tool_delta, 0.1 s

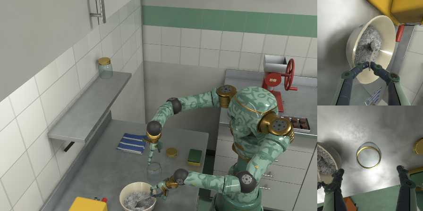R -27 979 1054, 0 100 0, 48 0 88, 83, tips 0 -49 96, 0 49 97. L -37 1031 876, -71 70 8, -70 -71 8, 0, tips 0 3 96, 0 -5 97. Camera 1118, 0 55 84, 100 1 0

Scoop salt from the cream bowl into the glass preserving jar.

R500506499i500501500 L501500500499500500500t500490495i500514493
